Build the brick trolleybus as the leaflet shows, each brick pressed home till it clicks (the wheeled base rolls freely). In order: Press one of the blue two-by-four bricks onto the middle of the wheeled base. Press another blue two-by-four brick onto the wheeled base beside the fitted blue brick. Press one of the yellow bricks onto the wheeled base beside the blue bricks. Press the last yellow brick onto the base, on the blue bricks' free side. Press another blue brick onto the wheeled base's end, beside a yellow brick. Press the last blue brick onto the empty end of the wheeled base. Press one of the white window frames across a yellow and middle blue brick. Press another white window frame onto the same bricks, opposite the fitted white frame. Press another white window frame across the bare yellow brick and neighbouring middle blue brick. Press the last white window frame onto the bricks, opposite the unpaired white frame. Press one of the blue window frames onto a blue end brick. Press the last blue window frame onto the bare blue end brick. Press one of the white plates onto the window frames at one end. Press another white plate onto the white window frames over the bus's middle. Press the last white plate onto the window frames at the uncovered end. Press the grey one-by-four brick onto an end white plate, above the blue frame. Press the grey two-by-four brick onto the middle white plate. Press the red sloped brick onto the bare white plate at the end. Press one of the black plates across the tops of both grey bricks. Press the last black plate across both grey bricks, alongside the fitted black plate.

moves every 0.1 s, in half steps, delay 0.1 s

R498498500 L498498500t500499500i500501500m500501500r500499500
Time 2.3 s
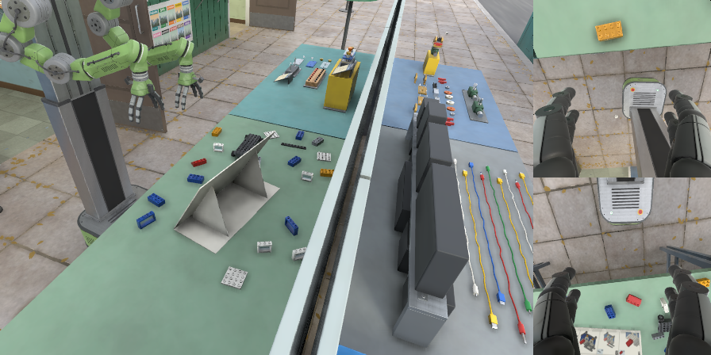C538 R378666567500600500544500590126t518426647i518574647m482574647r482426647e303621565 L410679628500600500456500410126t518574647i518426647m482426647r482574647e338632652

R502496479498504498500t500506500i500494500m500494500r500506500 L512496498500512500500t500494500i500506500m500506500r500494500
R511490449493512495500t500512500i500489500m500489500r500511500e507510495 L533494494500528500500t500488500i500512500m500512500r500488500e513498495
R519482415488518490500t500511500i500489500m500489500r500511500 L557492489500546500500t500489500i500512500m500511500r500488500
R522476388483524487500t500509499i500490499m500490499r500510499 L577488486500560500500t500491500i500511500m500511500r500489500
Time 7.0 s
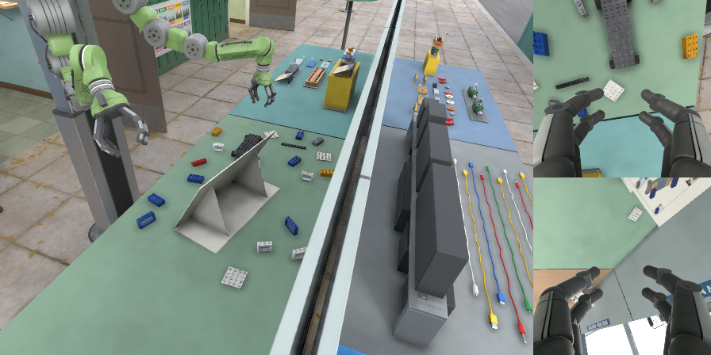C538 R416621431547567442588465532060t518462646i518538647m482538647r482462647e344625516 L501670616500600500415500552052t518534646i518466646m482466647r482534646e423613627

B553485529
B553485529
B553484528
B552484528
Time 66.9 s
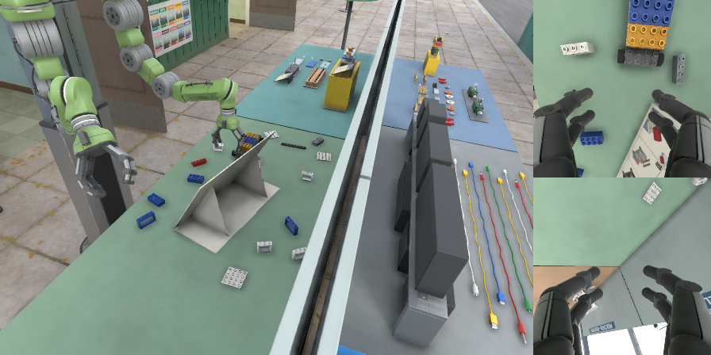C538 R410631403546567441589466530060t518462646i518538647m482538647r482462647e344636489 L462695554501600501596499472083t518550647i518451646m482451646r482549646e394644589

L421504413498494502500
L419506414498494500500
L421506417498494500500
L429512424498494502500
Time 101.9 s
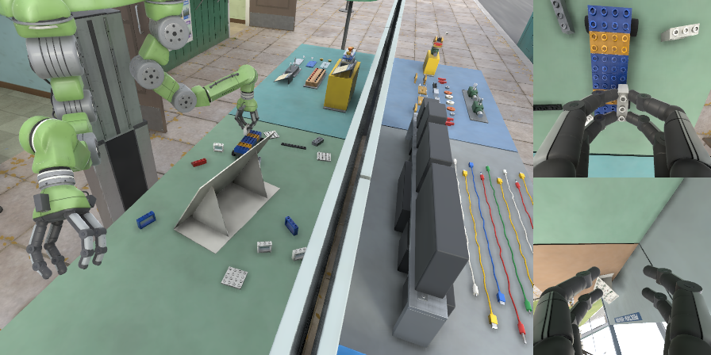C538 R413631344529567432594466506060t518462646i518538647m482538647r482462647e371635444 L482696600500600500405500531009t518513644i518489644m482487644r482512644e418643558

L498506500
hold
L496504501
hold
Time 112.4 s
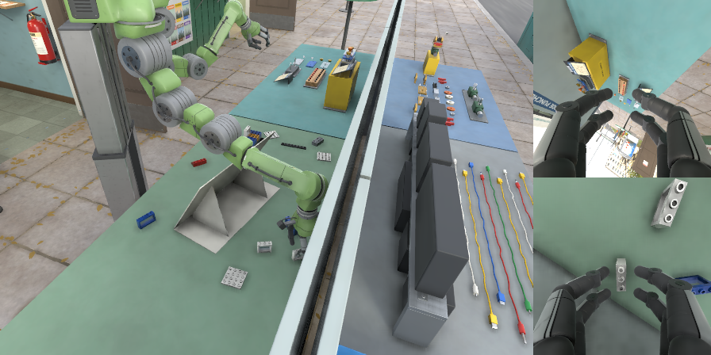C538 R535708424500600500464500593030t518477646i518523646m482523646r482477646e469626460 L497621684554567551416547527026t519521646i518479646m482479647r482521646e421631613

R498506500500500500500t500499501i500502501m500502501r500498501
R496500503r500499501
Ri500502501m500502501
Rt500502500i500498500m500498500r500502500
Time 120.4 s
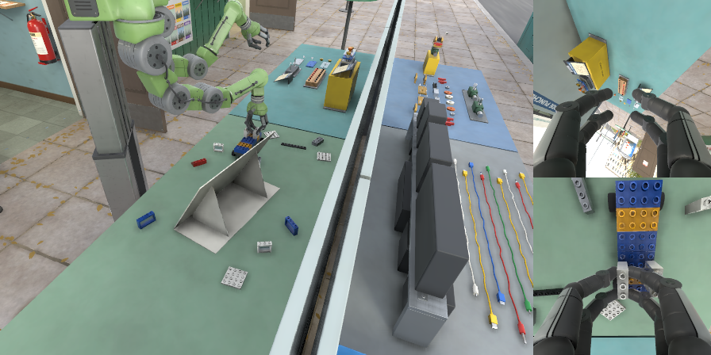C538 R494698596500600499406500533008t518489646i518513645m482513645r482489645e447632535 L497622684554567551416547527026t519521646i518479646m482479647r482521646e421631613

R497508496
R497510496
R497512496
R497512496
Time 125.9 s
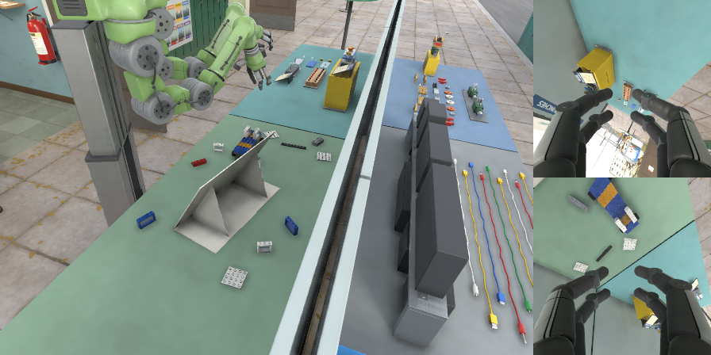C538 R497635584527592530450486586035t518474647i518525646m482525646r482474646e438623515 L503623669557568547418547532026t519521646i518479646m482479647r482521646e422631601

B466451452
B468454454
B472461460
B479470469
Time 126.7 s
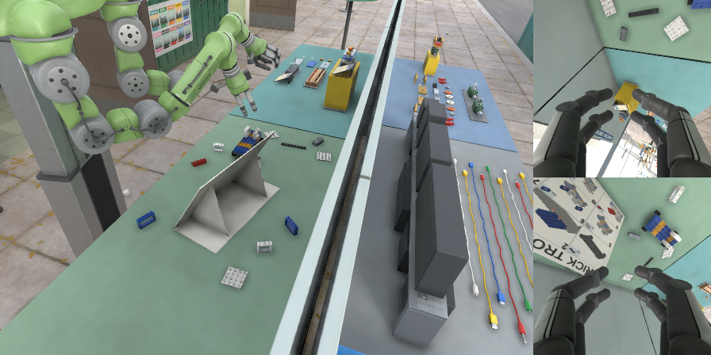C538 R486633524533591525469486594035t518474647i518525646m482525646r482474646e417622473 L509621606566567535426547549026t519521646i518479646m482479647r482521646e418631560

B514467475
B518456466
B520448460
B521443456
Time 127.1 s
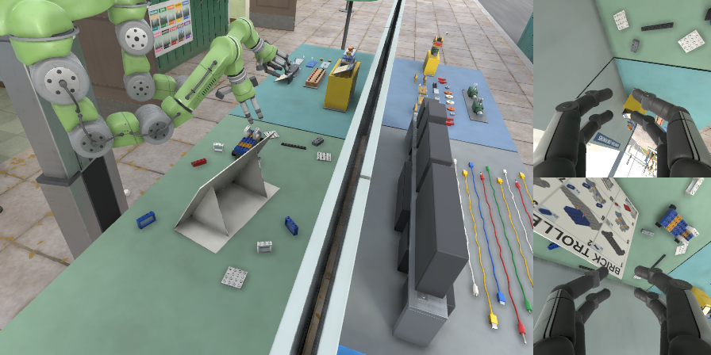C538 R495634500534591521477486596035t518474647i518525646m482525646r482474646e420623448 L525622581568567528431547554026t519521646i518479646m482479647r482521646e430631534

B521442456
B521446459
B519453463
B515462470
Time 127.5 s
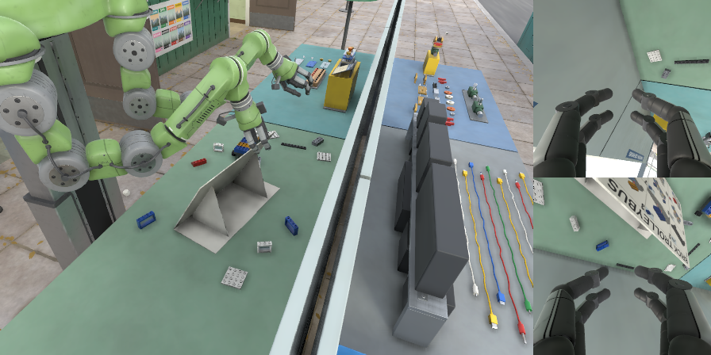C538 R500634460537591518488485598035t518474647i518525646m482525646r482474646e421622424 L539621536571567521437547563026t519521646i518479646m482479647r482521646e439631509

B510473479
B505486489
hold
hold
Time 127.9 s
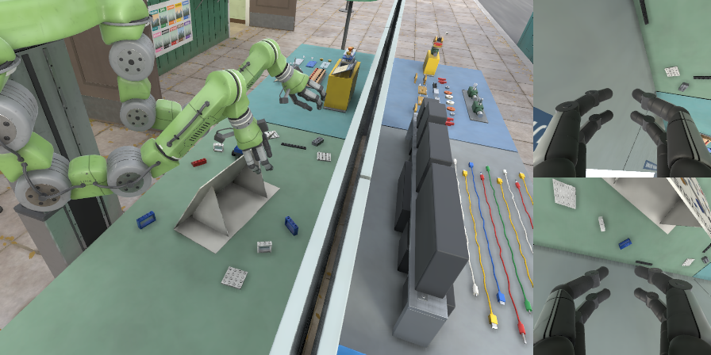C538 R501634438538591516495485599035t518474647i518525646m482525646r482474646e419622407 L545621511572567516442547567026t519521646i518479646m482479647r482521646e444631491

hold
hold
hold
hold
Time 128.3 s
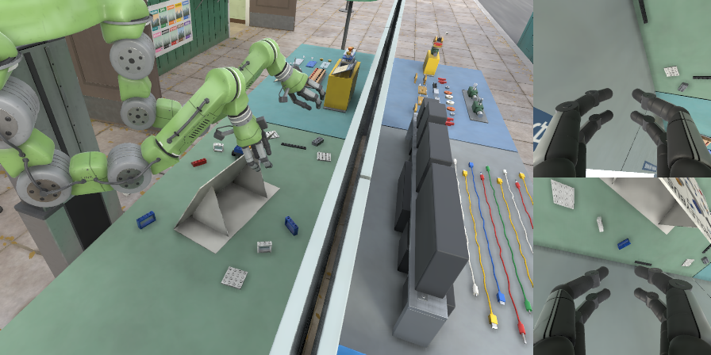C538 R501634441538591515495486599035t518474647i518525646m482525646r482474646e420622408 L545622515572567516442547566026t519521646i518479646m482479647r482521646e444631491

hold
hold
hold
R496504503
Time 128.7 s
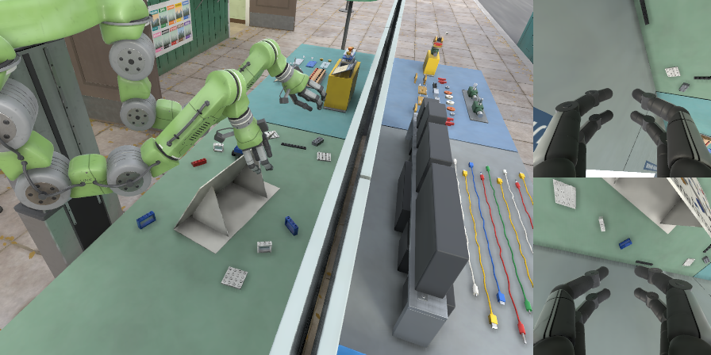C538 R501634439538591515495486599035t518474647i518525646m482525646r482474646e420622407 L545621512572567516442547566026t519521646i518479646m482479647r482521646e444631491

R502528498499500504500 L498498500
R504556491498502511500
R508584488495502515500
R508602488493502518500
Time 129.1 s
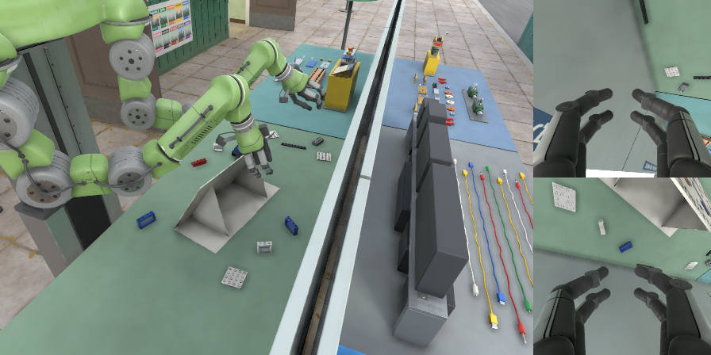C538 R502640439534593514496487599035t518474647i518525646m482525646r482474646e420624407 L545622513572567516442547566026t519521646i518479646m482479647r482521646e444631491

R508608490493504518500
R508606490493504518500
R506604491493502518500
R506602489493502518500 L496498499
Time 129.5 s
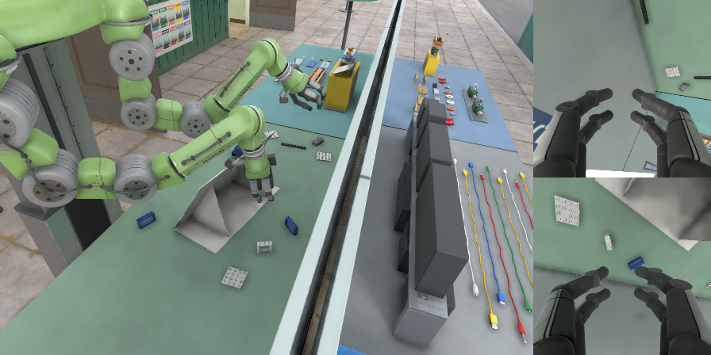C538 R504664437521597508500492600035t518474647i518525646m482525646r482474646e423629407 L545622513572567516442547566026t519521646i518479646m482479647r482521646e444631491

R506602489493504518500
R506600489493504518500
R506592489495502515500
R504582491496502511500
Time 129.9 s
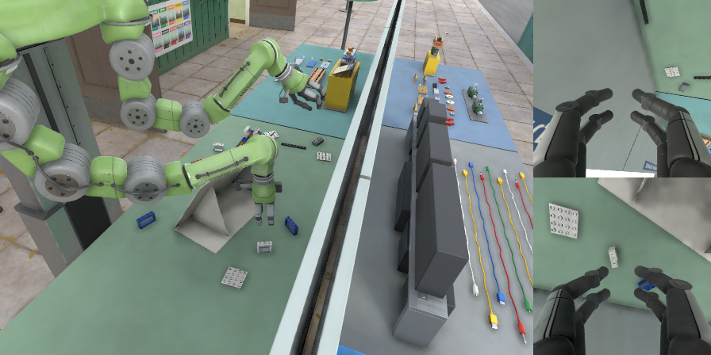C538 R506686435507600502503497600035t518474647i518525646m482525646r482474646e428631408 L545622513572567516442547566026t519521646i518479646m482479647r482521646e444631491

R503566495497502507500
R499548496
R497524496500500500500
hold
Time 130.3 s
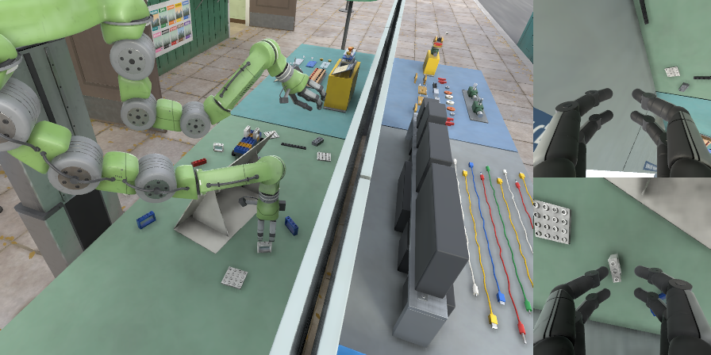C538 R507702434500600500504500600035t518474647i518525646m482525646r482474646e433630409 L546622513572567516442547566026t519521646i518479646m482479647r482521646e444631491

hold
hold
hold
hold
R500498500
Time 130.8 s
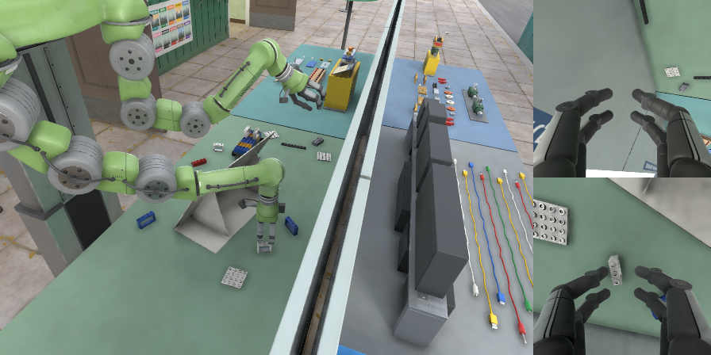C538 R507703434500600500504500600035t518474647i518525646m482525646r482474646e434630409 L545622513572567516442547566026t519521646i518479646m482479647r482521646e444631491

hold
hold
hold
R495506493500492500500t500502500i500498500m500498500r500502500
R493512485500484500500t500507498i500490497m500490497r500510497
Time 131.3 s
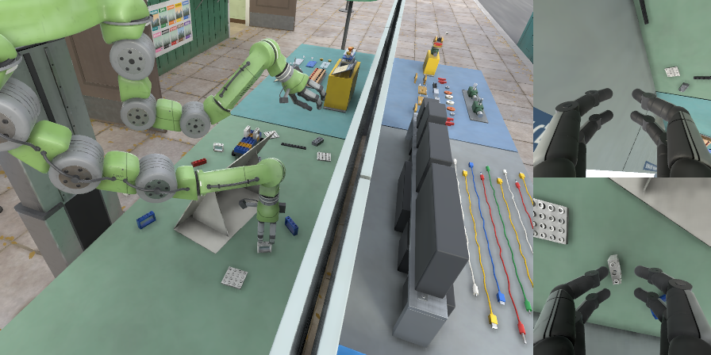C538 R507703434500600500504500600035t518474647i518525646m482525646r482474646e434630409 L545622513572567516442547566026t519521646i518479646m482479647r482521646e444631491

R491516483500480500500t500502500i500497500m500498500r500503500
R491516485500482500500t500507499i500490498m500491498r500510498
R492520491500488500500t500500501i500502502m500502502r500498502
R495522497t500504499i500495499m500495499r500505499
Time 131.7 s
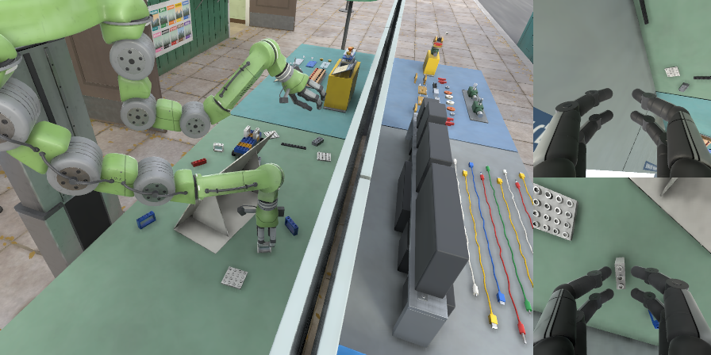C538 R506706431500600500491500600024t518479646i518519645m482520645r482480645e433631408 L545622513572567516442547566026t519521646i518479646m482479647r482521646e444631491

R498518498t500497501i500505501m500504501r500496501
R498514498m500503501
Rr500496501
R496500499t500499500
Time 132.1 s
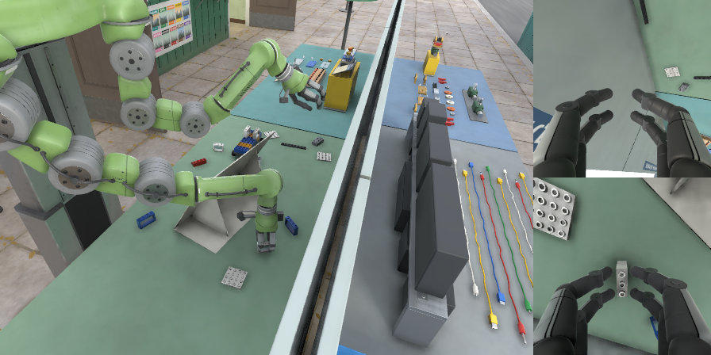C538 R506710431500600500489500599025t518479646i518520646m482520646r482480646e434632408 L545622513572567516442547566026t519521646i518479646m482479647r482521646e444631491

hold
Rt500503500i500498500m500497500r500502500
Rt500505500i500496500m500495500r500504500
R498498498t500505500m500495500r500504500
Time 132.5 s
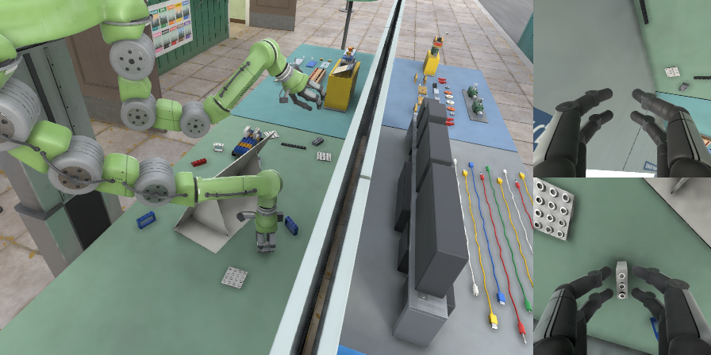C538 R506711431500600500489500599025t518480647i518521646m482520647r482479646e433632408 L545622513572567516442547566026t519521646i518479646m482479647r482521646e444631491

Rt500505500i500496500m500495500r500504500
Rt500505500i500496500m500495500r500504500
Rt500505500i500496500m500495500r500504500
Rt500505500i500496500m500495500r500504500
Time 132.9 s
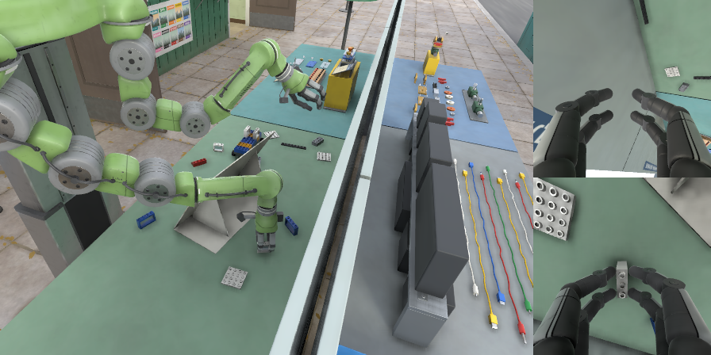C538 R506711430500600500489500599015t518485647i518517646m482515647r482483646e433632408 L545622513572567516442547566026t519521646i518479646m482479647r482521646e444631491

Rt500501500i500499500m500498499r500501500
Rt500513494i500481492m500480491r500519492
Rt500525485i500465479m500464477r500535479
R498496498t500532479i500456469m500456467r500544468
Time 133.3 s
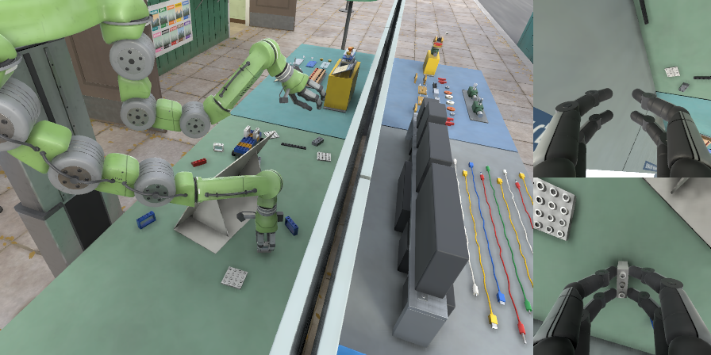C538 R506711430500600500489500599011t518488647i518515646m482513647r482485647e433632408 L545622513572567516442547566026t519521646i518479646m482479647r482521646e444631491

R498490498r500543470
R498480498m500457468
R496460499t500530481r500541471
R496444499
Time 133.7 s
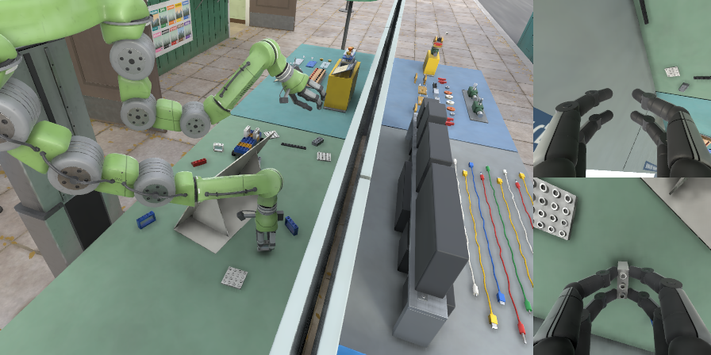C538 R506709430500600500489500599008t519490645i518514646m482512646r482487645e433632408 L545622513572567516442547566026t519521646i518479646m482479647r482521646e444631491

R496442499
R498450498
R498468498
hold
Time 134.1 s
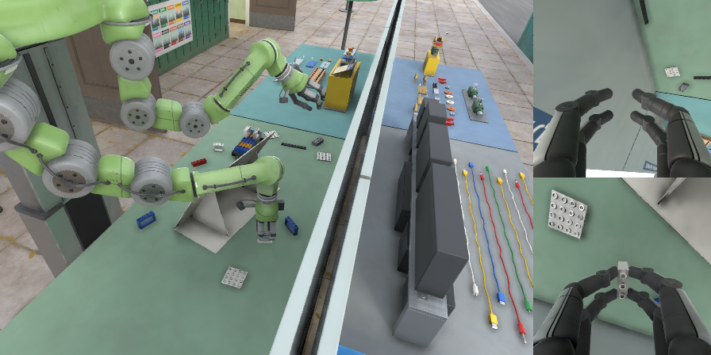C538 R506697430500600500489500599008t519490645i518514646m482512646r482487645e432631407 L545622513572567516442547566026t519521646i518479646m482479647r482521646e444631491

hold
hold
R498478498501486496500
R496456499502470491500
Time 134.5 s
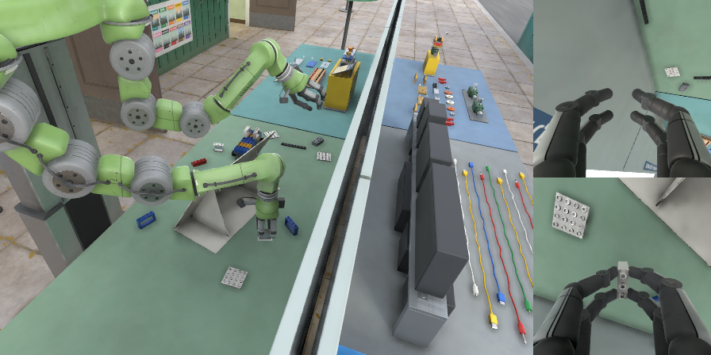C538 R506696430500600500489500599008t519490645i518514646m482512646r482487645e432630408 L545622513572567516442547566026t519521646i518479646m482479647r482521646e444631491

R496438499502458487500
R496428499499450486500
R496420499499444484500
R496418499499444484500
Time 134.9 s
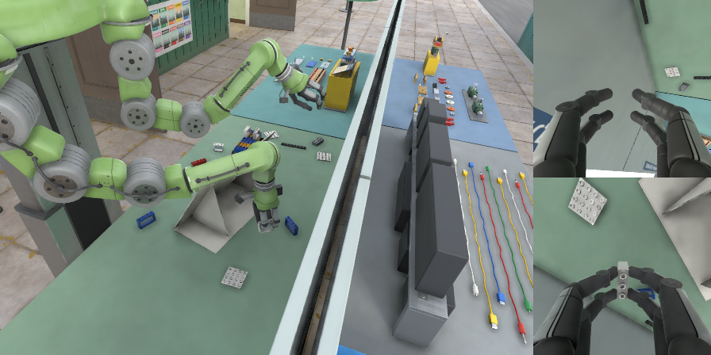C538 R506684430508600502461502592008t519490645i518514646m482512646r482487645e427631406 L545622513572567516442547566026t519521646i518479646m482479647r482521646e444631491

R495418497495444485500
R495418497493444483500
R496416499493446483500
R496414499493446483500
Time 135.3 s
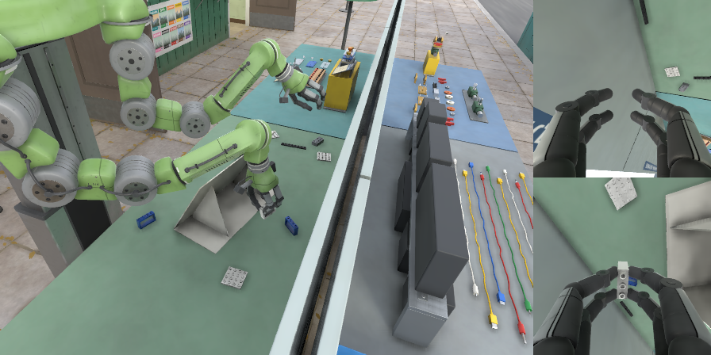C538 R506666430520598505427511567008t519490645i518514646m482512646r482487645e423628405 L545622513572567516442547566026t519521646i518479646m482479647r482521646e444631491

R496414499490446481500
R493414497488446482500
R495418497488450482500
R495428497489458484500
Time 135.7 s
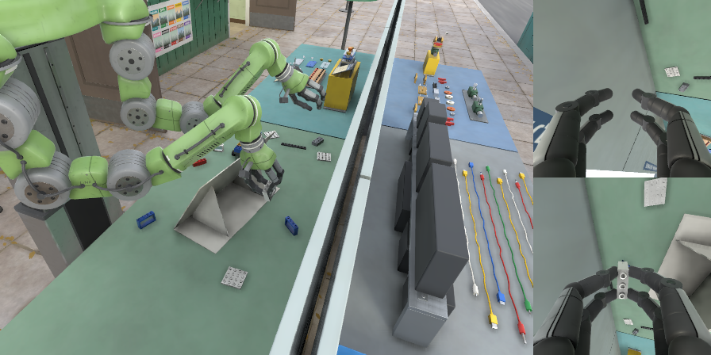C538 R505647430531595509409526532008t519490645i518514646m482512646r482487645e420623404 L545622513572567516442547566026t519521646i518479646m482479647r482521646e444631491

R496444499490466488500
R496460499492476491500
R496478499497488494500
hold
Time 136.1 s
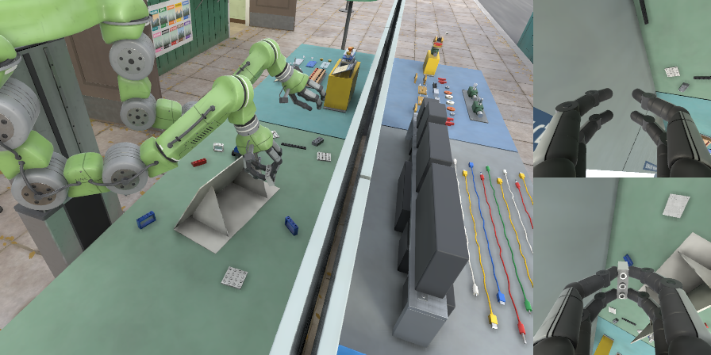C538 R505635430537592511407537506008t519490645i518514646m482512646r482487645e420618404 L545622513572567516442547566026t519521646i518479646m482479647r482521646e444631491

R498498498
Re496486499 Le502502500
hold
R496500499500500500500
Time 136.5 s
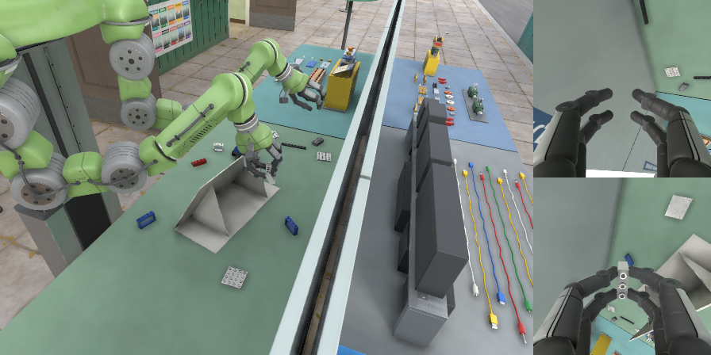C538 R505634430538592511407538504008t519490645i518514646m482512646r482487645e419617404 L545622513572567516442547566026t519521646i518479646m482479647r482521646e444631491

hold
B499502499
B496507498
B492513497
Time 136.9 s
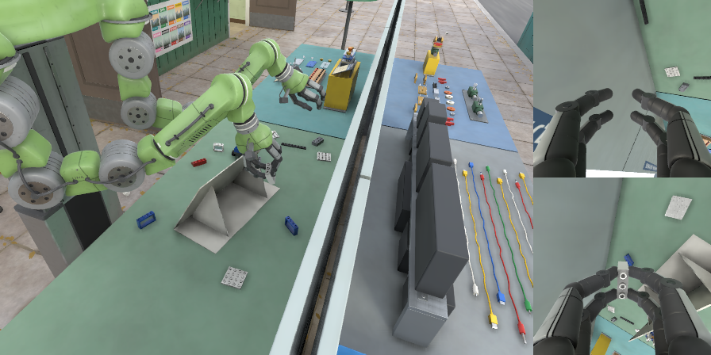C538 R505634430538592511407538504008t519490645i518514646m482512646r482487645e418617404 L545622513572567516442547566026t519521646i518479646m482479647r482521646e444631491

B488518496
B485523494
B482527493
B480531492
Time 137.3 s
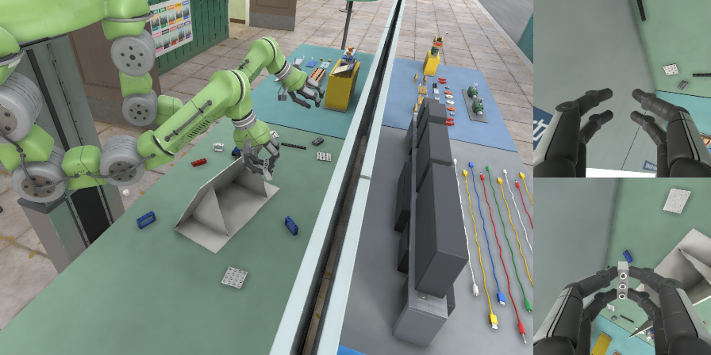C538 R503634436538592511407537505008t519490645i518514646m482512646r482487645e416617412 L544621518573567515443547567026t519521646i518479646m482479647r482521646e442631498

B477536491
B475540490
B472544489
B470547488
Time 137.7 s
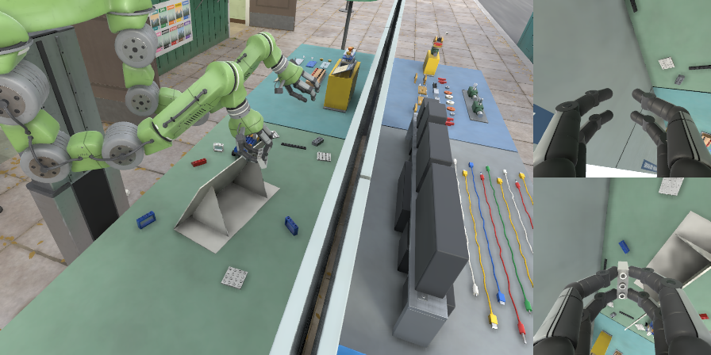C538 R499634451538592510408537508008t519490645i518514646m482512646r482487645e411617428 L542621532573567513445547569026t519521646i518479646m482479647r482521646e440631514

B467551487
B466554487
B465556487
B463558486
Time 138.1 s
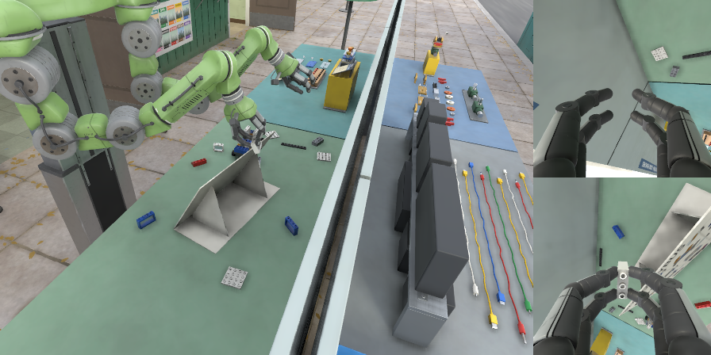C538 R493634471539592508408538511008t519490645i518514646m482512646r482487645e405617452 L540621551573567510447547571026t519521646i518479646m482479647r482521646e437631537

B462559485
R498498498 B462560485
B462561485
B461561484
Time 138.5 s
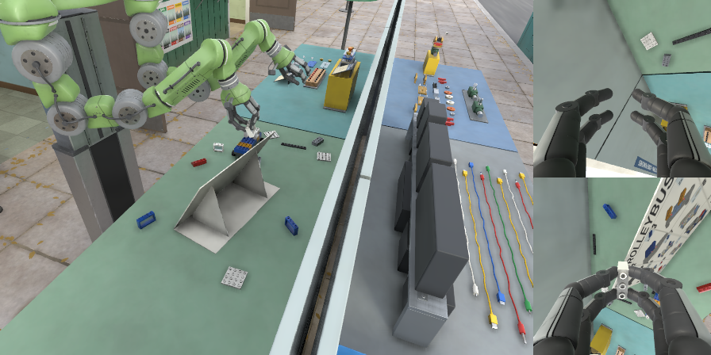C538 R488634499539592506409538516008t519490645i518514646m482512646r482487645e398616487 L538622576574567506451547573026t519521646i518479646m482479647r482521646e434631570

B461562484
B462561485
B462560486
B463558486
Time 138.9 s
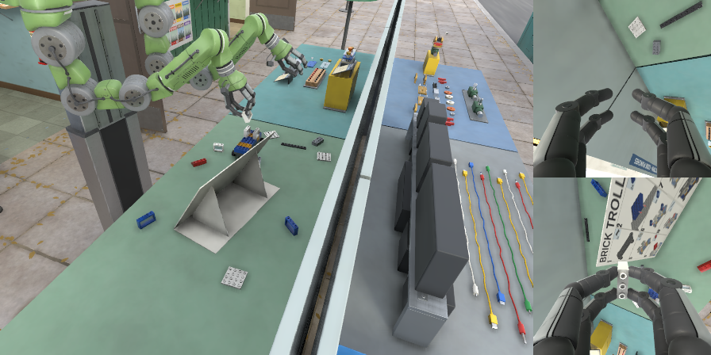C538 R484634521539592504409538520008t519490645i518514646m482512646r482487645e394616510 L537621596574567503454547575026t519521646i518479646m482479647r482521646e434631591

B465556486
B466554486
Rt499529481i501457469r501541472 B467551487
B469548488
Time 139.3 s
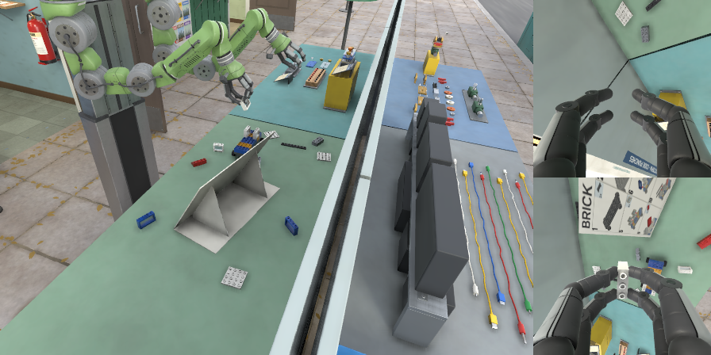C538 R481634545539592503410538523008t519490645i518514646m482512646r482487645e391617537 L538622617574567500457547577026t519521646i518479646m482479647r482521646e434631617

B472545489
B474541490
B476537491
B479532492
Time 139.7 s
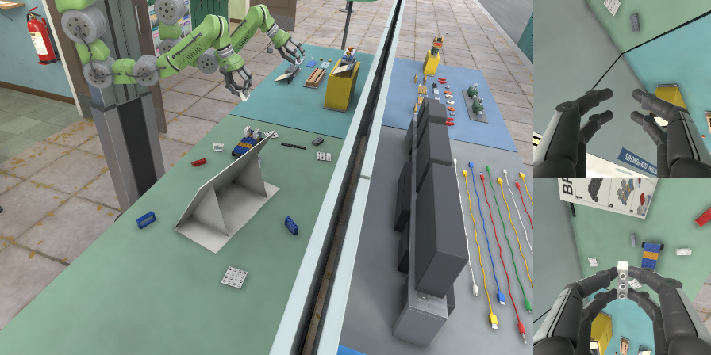C538 R479634564539592501411538526008t518489645i518514645m482512646r482487645e389617559 L538622635574567498460547578026t519521646i518479646m482479647r482521646e435631637

B482528493
B485523494
B489518495
B492513496
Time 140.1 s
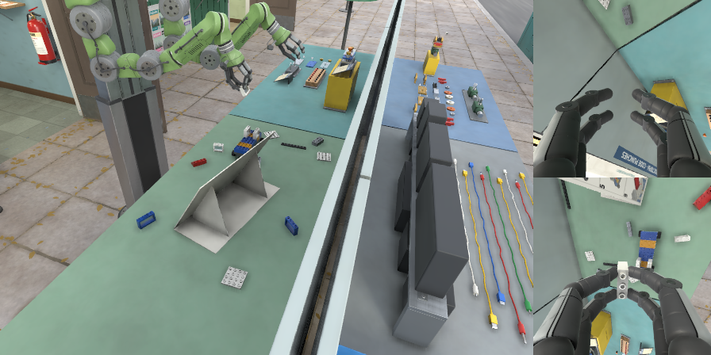C538 R479634576539592501412538528008t518489645i518514645m482512646r482487645e388617573 L539622645574567496461547579026t519521646i518479646m482479647r482521646e435631650

B494509498
hold
hold
hold
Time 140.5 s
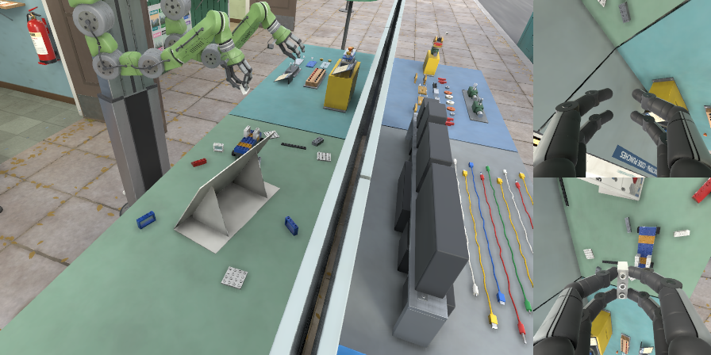C538 R479634580539592500412537529008t518489645i518514645m482512646r482487645e388617578 L540622649574567495462547580026t519521646i518479646m482479647r482521646e436631655

hold
hold
hold
R496524503499500506500
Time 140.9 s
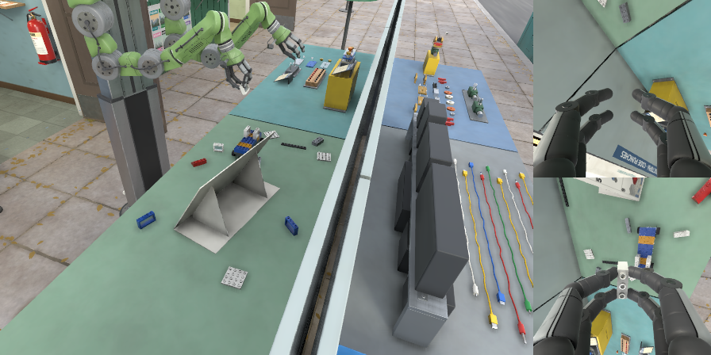C538 R478634579539592500412537529008t518489645i518514645m482512646r482487645e388617578 L539621648574567496462547580026t519521646i518479646m482479647r482521646e436631655

R496554503500500512500
R496578503499500518500
R496590501498500523500
R494594503499500525500
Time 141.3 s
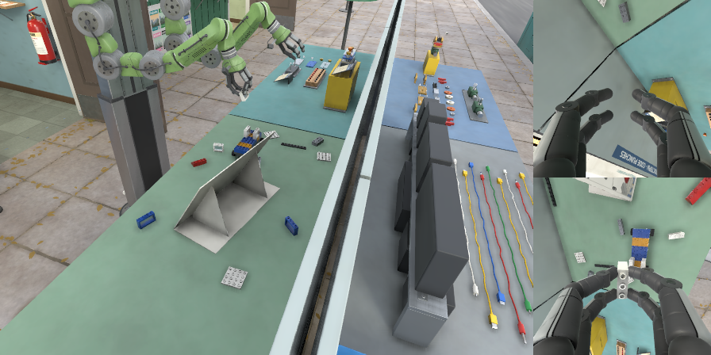C538 R478645580531595500409530529008t518489645i518514645m482512646r482487645e389619578 L539622649574567496462547580026t519521646i518479646m482479647r482521646e436631655

R495594505501500524500
R493592505500498522500
R493588503498498523500
R493582503500500520500
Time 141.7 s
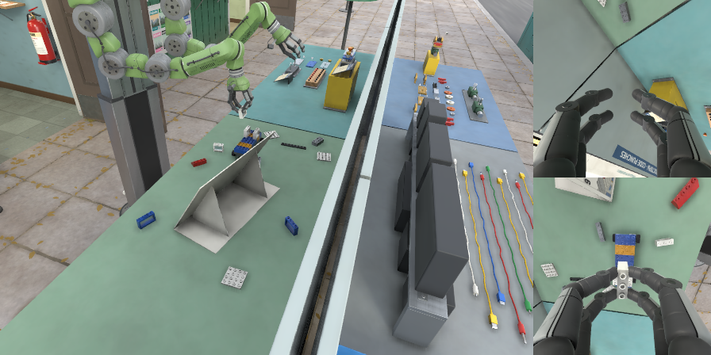C538 R477668581510599499405510528008t518489645i518514645m482512646r482487645e396621579 L540622648574567496462547580026t519521646i518479646m482479647r482521646e436631655

R494574503499500516500
R494562501500500510500
R496544501501500504500
R496522499
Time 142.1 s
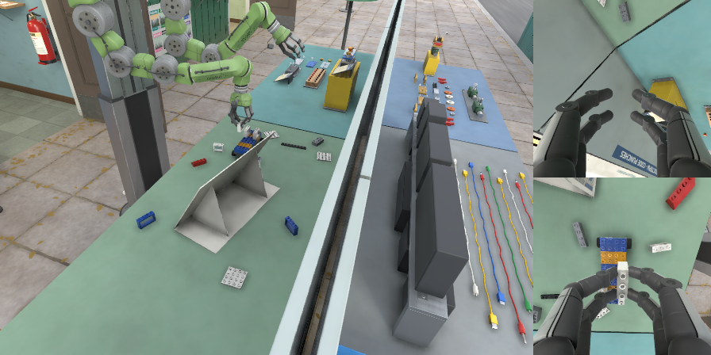C538 R476682582499600499404499528008t518489645i518514645m482512646r482487645e399623579 L540622648574567496462547580026t519521646i518479646m482479647r482521646e436631655

hold
hold
hold
hold
